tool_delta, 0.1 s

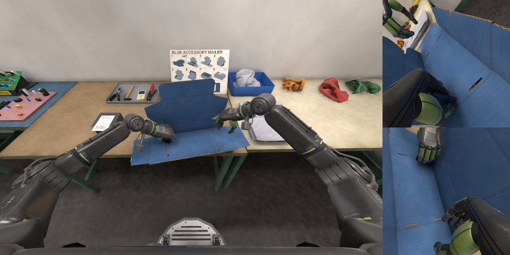R 163 483 426, 5 100 7, -84 0 54, 40, tips 15 18 125, 21 73 125, 4 74 125, -12 75 122, -27 78 109. L -125 565 414, -1 97 26, -99 2 -11, 0, tips 16 -40 123, 20 -53 124, 5 -50 125, -12 -49 120, -28 -50 108. Base. Head 0 48. Camera 584, 0 74 67, 100 0 0

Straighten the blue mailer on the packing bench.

R471482508504503518496t500504500i500497500m500499500r500498500l500497500 L500504513498500500500t502474488i500513494m500508496r500501500l501501500 B500500500
